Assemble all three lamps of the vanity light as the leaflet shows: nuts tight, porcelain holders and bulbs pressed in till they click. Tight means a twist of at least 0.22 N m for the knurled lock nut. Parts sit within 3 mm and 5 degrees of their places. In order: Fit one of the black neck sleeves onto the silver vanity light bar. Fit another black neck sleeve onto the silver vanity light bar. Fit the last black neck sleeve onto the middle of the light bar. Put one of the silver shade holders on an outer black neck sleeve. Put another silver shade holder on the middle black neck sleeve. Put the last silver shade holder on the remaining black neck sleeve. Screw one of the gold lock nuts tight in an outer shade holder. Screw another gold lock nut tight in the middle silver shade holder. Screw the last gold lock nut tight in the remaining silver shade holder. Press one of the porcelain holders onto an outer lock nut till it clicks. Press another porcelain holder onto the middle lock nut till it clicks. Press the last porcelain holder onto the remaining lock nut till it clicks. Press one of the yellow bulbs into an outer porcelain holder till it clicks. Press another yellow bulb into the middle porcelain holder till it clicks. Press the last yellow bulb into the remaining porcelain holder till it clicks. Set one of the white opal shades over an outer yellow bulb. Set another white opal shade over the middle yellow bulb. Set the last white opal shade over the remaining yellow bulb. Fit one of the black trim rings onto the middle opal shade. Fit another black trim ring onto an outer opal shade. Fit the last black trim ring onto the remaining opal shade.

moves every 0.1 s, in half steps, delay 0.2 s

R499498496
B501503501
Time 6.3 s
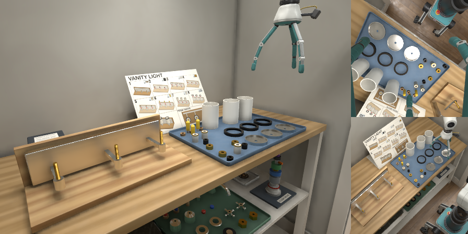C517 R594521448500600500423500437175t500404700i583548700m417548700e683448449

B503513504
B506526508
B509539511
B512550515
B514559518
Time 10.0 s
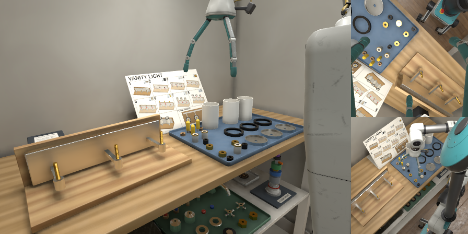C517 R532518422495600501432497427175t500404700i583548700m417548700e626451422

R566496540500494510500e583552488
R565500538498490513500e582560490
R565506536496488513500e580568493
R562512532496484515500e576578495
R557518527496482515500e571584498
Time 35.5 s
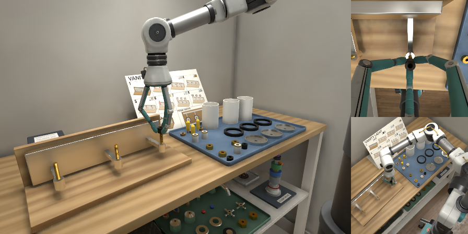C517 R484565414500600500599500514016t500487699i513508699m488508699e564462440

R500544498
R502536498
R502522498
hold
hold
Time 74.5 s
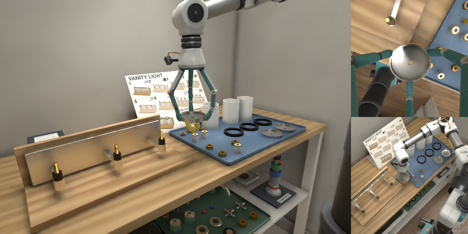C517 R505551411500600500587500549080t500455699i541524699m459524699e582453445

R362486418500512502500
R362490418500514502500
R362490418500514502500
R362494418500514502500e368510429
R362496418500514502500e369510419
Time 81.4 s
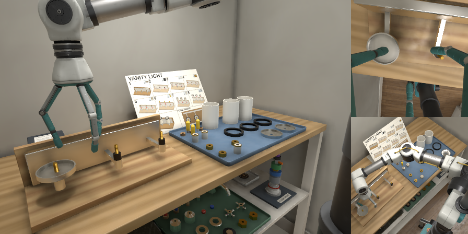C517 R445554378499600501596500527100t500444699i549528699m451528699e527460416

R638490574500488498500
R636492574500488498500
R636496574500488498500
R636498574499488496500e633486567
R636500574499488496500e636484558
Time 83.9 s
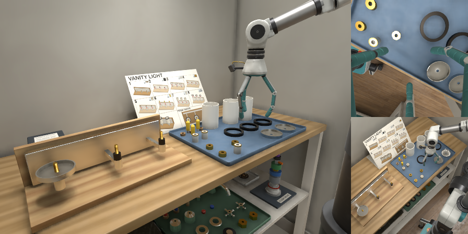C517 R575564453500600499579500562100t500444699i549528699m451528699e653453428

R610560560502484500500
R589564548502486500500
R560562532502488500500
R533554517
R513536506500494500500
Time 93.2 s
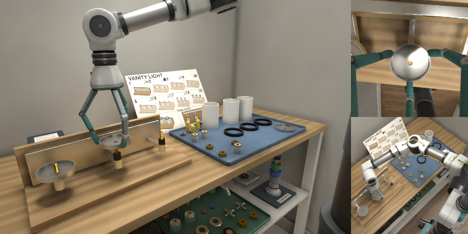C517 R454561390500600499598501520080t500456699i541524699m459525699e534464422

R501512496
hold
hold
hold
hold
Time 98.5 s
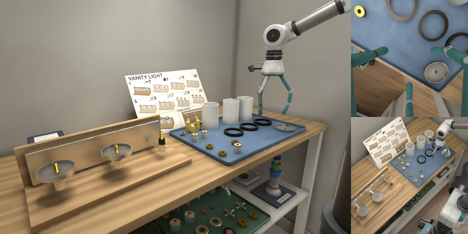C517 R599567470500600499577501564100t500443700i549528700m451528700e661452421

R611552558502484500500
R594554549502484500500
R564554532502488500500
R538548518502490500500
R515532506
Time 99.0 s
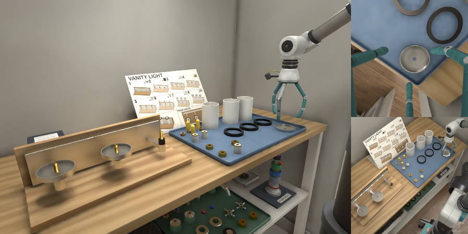C517 R619577481500600499570501571100t500443700i549528700m451528700e661452421

hold
R502504498
hold
hold
hold
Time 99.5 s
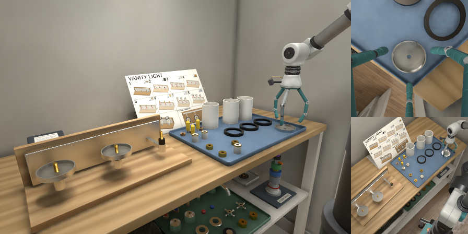C517 R622582483500600500568500573100t500443700i549528700m451528700e660453422

hold
hold
R499494494
R497494494
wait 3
R499516496
R499536496
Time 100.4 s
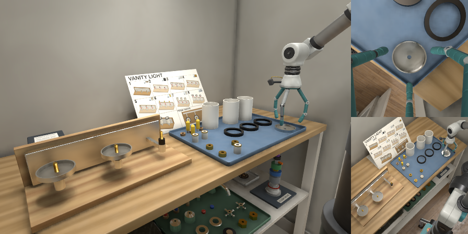C517 R621582482500600500568500573100t500443700i549528700m451528700e660453422

R501550494
R499550494
R501534496
hold
hold
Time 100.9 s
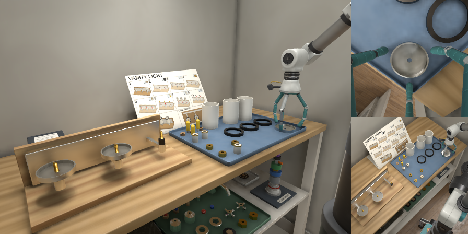C517 R621589482500600500568500573100t500443700i549528700m451528700e656455425

hold
hold
Rt500504500i496498500m504498500
hold
Rt500504500m504498500
Rt500505500i496498500m504497500
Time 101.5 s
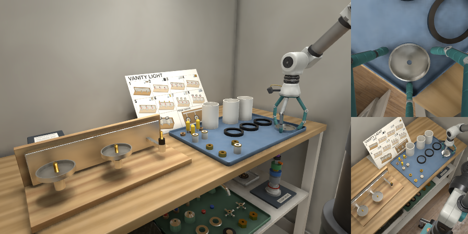C517 R621591482500600500568500573094t500446700i546527700m454527699e655456426

Ri496497500m504497500
Rt500505500i496497500m504497500
Rt500505500i496497500m504498500
Rt500500499i496498500m505498500
Rt500501500i498499500m502499500
Rt500507499i491495499m508495499
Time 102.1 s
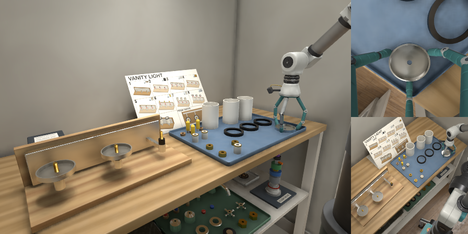C517 R621591482500600500568500573083t500452700i542524700m459524699e655456426

Rt500513499i485492498m515491498
Rt500516498i481489497m519489497
R497486496500502500500t500514498
R495468495
R486438490500506500500i481489497
R473410482500510500500
R450392470500514500500
R428388459500516500500
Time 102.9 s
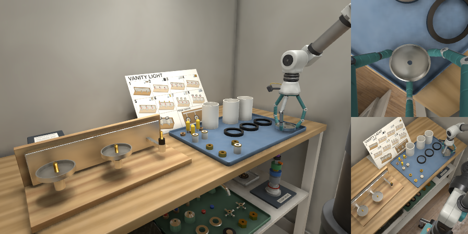C517 R620586482500600500569500572081t500454699i541524699m459524699e659454423

R408394451500516498500
R395406445500516498500
R386420440500516498500
R378432438500516500500
R373440434498516500500
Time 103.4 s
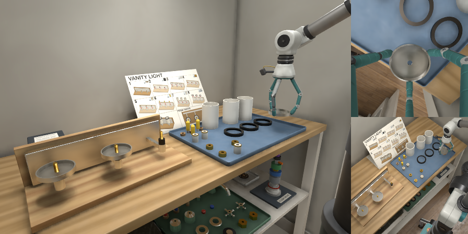C517 R605567474500600500576500564081t500454699i541524699m459524699e662451420

R371448433498516500500
R371454431498516500500
R368460429500516500500
R368466429500516500500
R366468429500514500500e422506554
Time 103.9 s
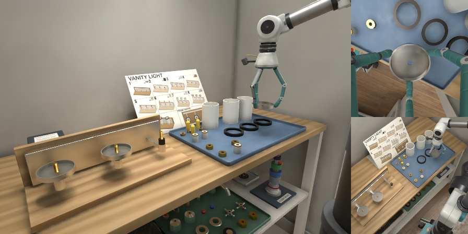C517 R581556462500600500583500556081t500454699i541524699m459524699e655452427

R366474429500514500500e410500556
R364476430500514500500e400498556
R366480429500514500500e393506551
R366482427500514500500e386508548
R366486427500514502500e383508542
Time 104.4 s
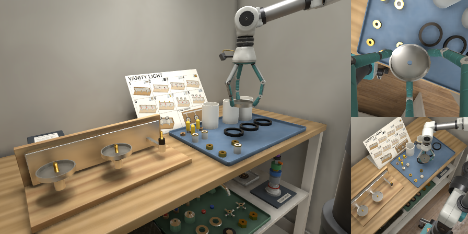C517 R555551449500600500588500547081t500454699i541524699m459524699e636453437

R366490427500516502500
R364492428500516502500
R364494428500516500500
R364498428500516500500
R364500428500516500500
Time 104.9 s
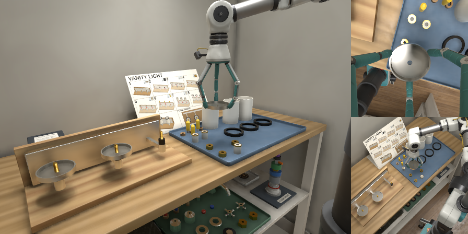C517 R529550436500600500592500538081t500454699i541524699m459524699e611455445

R364504428500516502500
R366508427500516502500e361514491
R370514429500518502500
R377520434500520502500
R395526443500520502500
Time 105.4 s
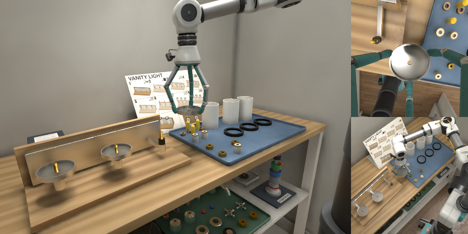C517 R503551423501600500596499528081t500454699i541524699m459524699e583458445

R417532453500520502500
R444538469500516502500
R470542481
R488536492
Rm519490497
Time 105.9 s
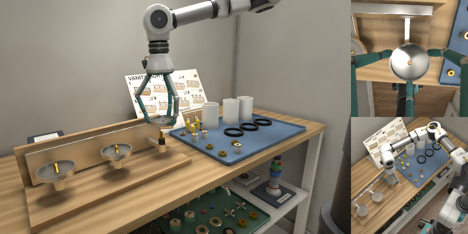C517 R485557414500600500599500516081t500454699i541524699m459524699e566463441

hold
hold
hold
hold
hold
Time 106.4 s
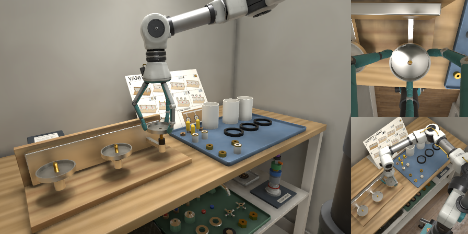C517 R484561414500600500599500515081t500455699i541524699m460524699e566464440

hold
R502498498
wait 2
R502500498
R504500497
R504502497
R504504497
R502510498t500512499i480490497m519489497
R502514498
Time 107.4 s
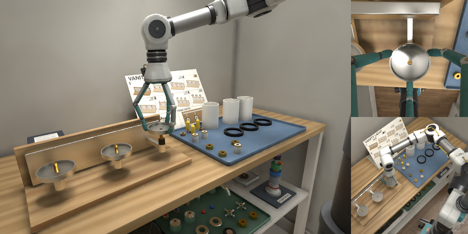C517 R485561414500600500599500515081t500455699i541524699m460524699e566464440

R500514498
hold
hold
hold
hold
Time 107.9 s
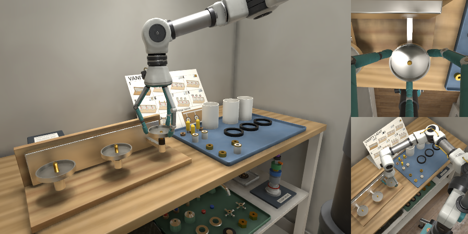C517 R485564414500600500599500515081t500454699i540524699m459523699e566466440

R501510496
R501524496
R501532496502500498500
R500530498
R500520498
hold
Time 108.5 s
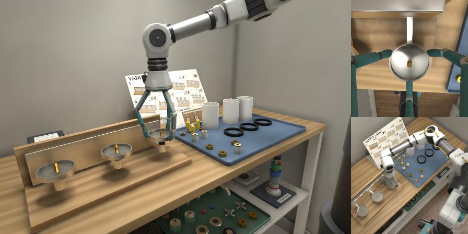C517 R485568414500600500599500515081t500454699i540524699m459523699e565468439

hold
Ri482489497m520491497
hold
hold
Rt500506500i491495499m510495499
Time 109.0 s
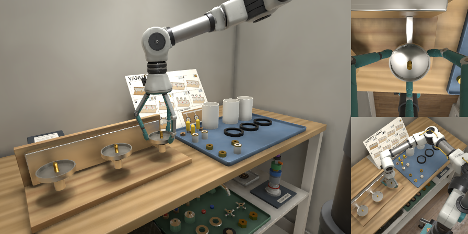C517 R485569414501600500599499515081t500454699i541524699m459524699e565468439

R502500498t500501500i499500500m500499500
Rt500499500i501501500m499500500
R502502498t500498500i501501500m499501500
Rt500498500i502501500m499501500
R499496496t500498500i502501500m498502500
R499480496t500491500i507504500m493504500
R499464496t500492500i506503500m494503500
R499444496t500495500m496502500
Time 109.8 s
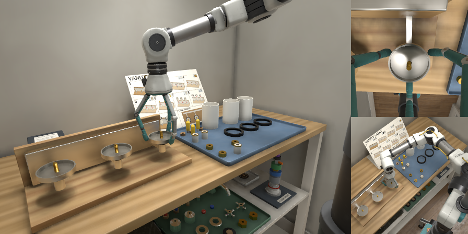C517 R485570414501600500599499515088t500450699i543526699m456525699e565468439

R500432498
R499432496
R501444496
R500464498
R502480498
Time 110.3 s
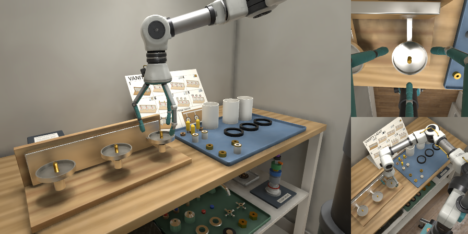C517 R485559414501600500599499515100t500444699i549528699m451528699e566463441

hold
hold
hold
hold
Rt500498501i502501501m498501501
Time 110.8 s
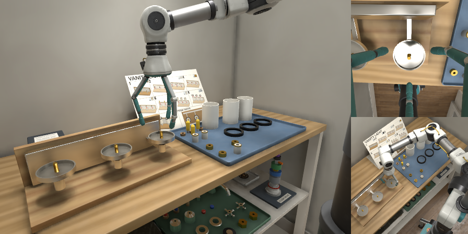C517 R485556414501600500599499515100t500444699i549528699m451528699e566462441

Rt500488502i510506502m490506502
Rt500474502i522513502m478513502
Rt500471501i529516500m471517500
Rt500473498i524514498m476514498
hold
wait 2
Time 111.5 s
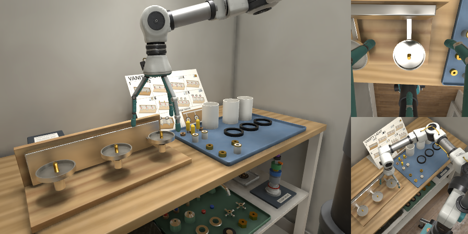C517 R485556414501600500599499515174t500407701i581547700m419547700e566462441

hold
R504484499500490500500t500506500i496497500m505498500
R509474503500480502500t500511500i491494500m509495500
R520470509500468502500t500511500i490494500m510494500
R533476515500460500500t500511500i491495500m509494500e539480514
R544486521500454500500t500511500i491495500m509495500e547486514
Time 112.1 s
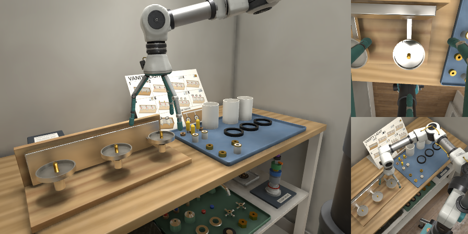C517 R486554414500600500598500520163t500412700i576544700m424544700e568461442

R553498527500452500500t500511500i491495500m509495500e555488515
R558506529500452500500t500511500i491495500m509495500
R560514530500454500500t500511500i491495500m509495500
R562518530500458498500t500511500i491495500m509495500
R560524530500460498500t500511500i491494500m509495500
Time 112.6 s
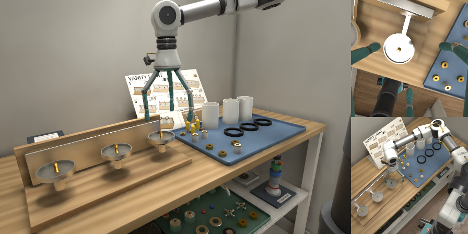C517 R494553419500600500587500548130t500430700i562536700m438536700e578458444

R558526529500462500500t500511500i490494500m510494500
R558528529500462500500t500511500i490494500m510494500
R558530529500462500500t500511500i490495500m510494500
R558532529500462500500t500511500i490494500m510494500
R555536527500464500500t500512490i490494496m510494496
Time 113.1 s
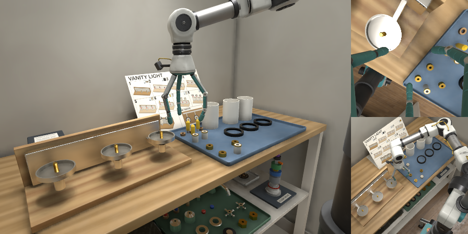C517 R506558426500600500572500570094t500448700i547527700m453527700e590460446

R553538525500464500500t500512479i490494486m510494485
R551540526500464500500t500512470i490494476m510494476
R551542524500464500500t500511478i490494473m510494473
R549544524500464500500t500504488i492496481m507496482
R549546524500464500500t500503497i497499491m503499491
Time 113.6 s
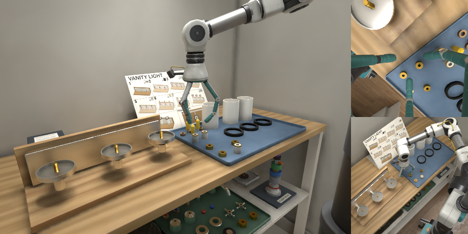C517 R516565431500600500552500585053t500468674i529517681m471517680e599462446

R544548523502464500500t500502499i502501501m498501501
R542552519502464500500t500502500i500499500m501500500
R535556516502462500500i499499500m501499500
R528560511500464500500
R520558509500470500500e497518496
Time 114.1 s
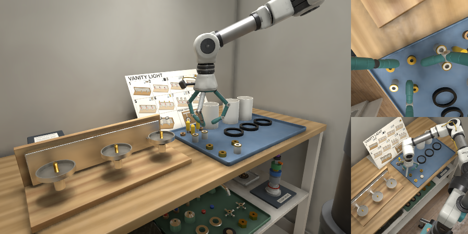C517 R525575436500600500530500595043t500473667i525514669m475514669e605464445

R511550504500480500500
R504534499500488500500
hold
hold
hold
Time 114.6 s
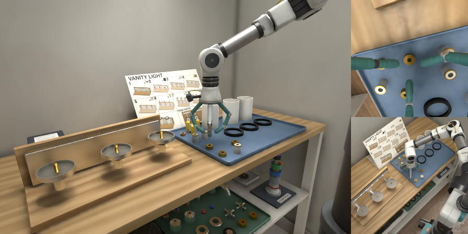C517 R528585438500600500514500599041t500473667i524513668m476513668e604467444

hold
R500512498
R500528498
R502550498
R502560498
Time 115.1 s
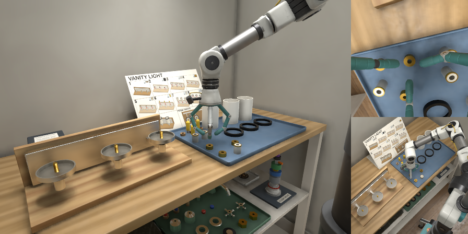C517 R528587438500600500514500599041t500473667i524513668m476513668e604468444

R502558498
R499548496
hold
R501514496
hold
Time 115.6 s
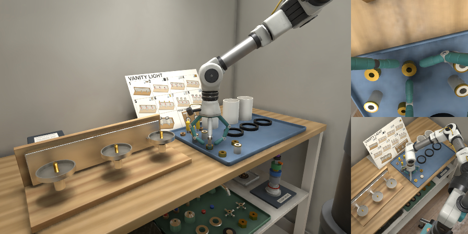C517 R528597438500600500514500599041t500473667i524513668m476513668e601473443

hold
hold
Rt500502500i497499499m503499499
Rt500505500i495498499m505497499
Ri495498500
Rt500505500i496497500m504498500
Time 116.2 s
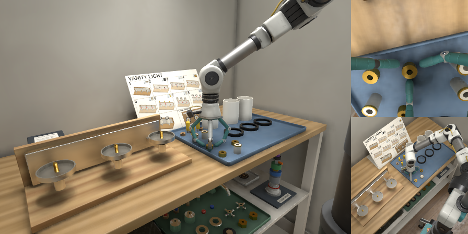C517 R528598438500600500514500599036t500476667i521513667m479512667e600474443

Rt500505500i496497500m504498500
Rt500505500i496497500m504498500
Rt500505500i496498500m504498500
R500498498t500499500i500501500m500500501
Rt500503498i496498498m504498498
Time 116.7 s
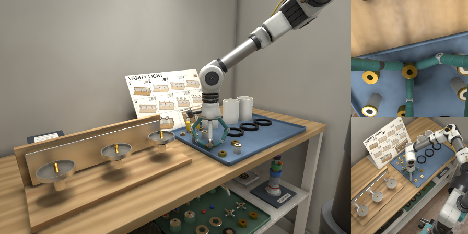C517 R528598438500600500514500599023t500483668i516509668m484509668e600474443

Rt500507496i492495495m508495495
R500494498t500509495i490494494m510494494
R499478496t500506497i493495496m507496496
R497456494502498500500
R488424488502492500500
R474402478500486500500
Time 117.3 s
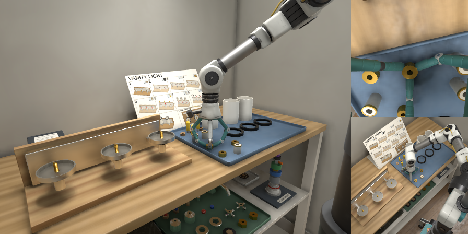C517 R528597438500600500514500599021t500484666i515509667m485509667e601473443

R451392464500480500500
R430394447500478500500i492495496m507495496e459462509
R410406434500476500500t500507496i491495495m508494495e432468507
R398418426500476498500t500508496i490494495m510494495
R391432421500476498500
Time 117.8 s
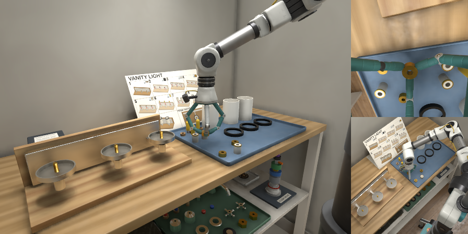C517 R521580433500600500503500600021t500484666i515509667m485509666e597465445

R389440417500478498500i489493494m510494494
R384448416500478500500
R382454415500480500500
R382460415500480500500
R382464413500480500500
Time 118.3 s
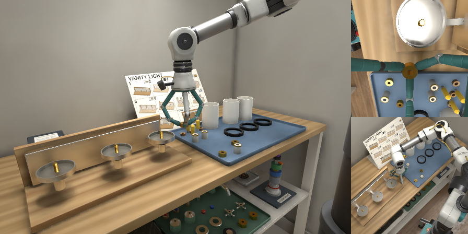C517 R499567418500600500488500599021t500484666i515509667m485509666e576463443

R382468413500480502500e379496456
R381472411500480502500
R379476411500480502500
R379480411500480502500
R377482411500478502500
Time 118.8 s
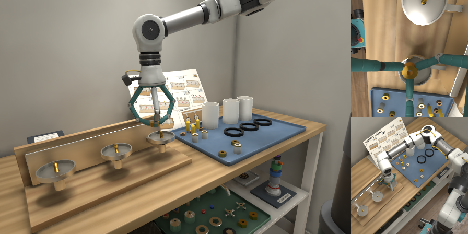C517 R477561402500600500475500597021t500484666i515509667m485509666e552463434

R379486411500478502500
R379488411500478502500
R379492411500478502500
R377498411500478502500
R379502411500476502500
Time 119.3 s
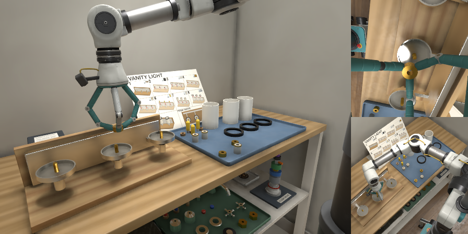C517 R453559386500600500461500592021t500484666i515509667m485509666e530465418

R386510416502476502500
R396516422502474502500
R416524437502474502500
R437532452500476502500
R463538472500482502500
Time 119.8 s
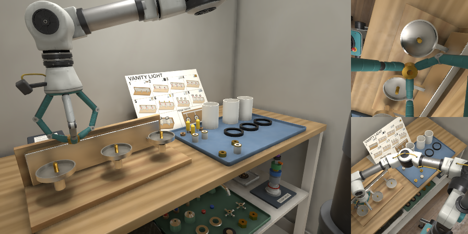C517 R430561370501600500447500585021t500484666i515509667m485509666e512468393

R482540487
R495530495
hold
hold
hold
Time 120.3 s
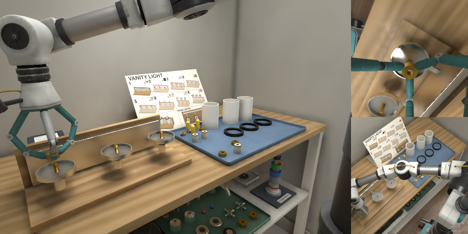C517 R424568366500600500439500579021t500484666i515509667m485509666e509472384

hold
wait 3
R504498499
hold
hold
hold
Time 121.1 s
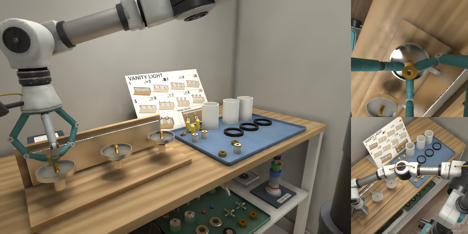C517 R424568366500600500439500579021t500484666i515509667m485509666e509472384

hold
R502500498
R502504498
R502512498
R502518498
hold
R502508498
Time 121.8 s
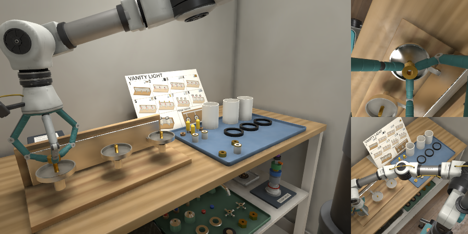C517 R424569366500600500439500579021t500484666i515509667m485509666e509473383

hold
hold
hold
R502508498
R502516498t500507497i488494494m510493494
R502522498
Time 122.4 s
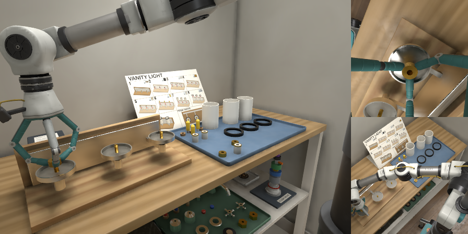C517 R424571366500600500439500579021t500484666i515509667m485509666e509474382

R502520498500508500500
R502514498500542500500
R502506498500584500500
R502500498500620500500t500506497i490495495m509494495
R502500498502638500500t500507496i489495494m510493494
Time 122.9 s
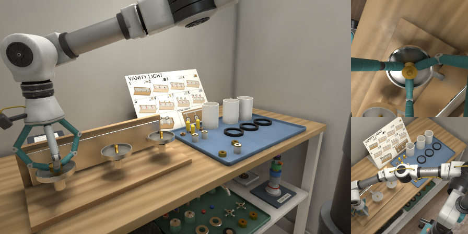C517 R424575366500600500447500585021t500484666i515508666m485509666e509476380

R502500498502644500500
R501500496502646500500
R501500496500646502500
R501500496500646502500
R502500498500646502500
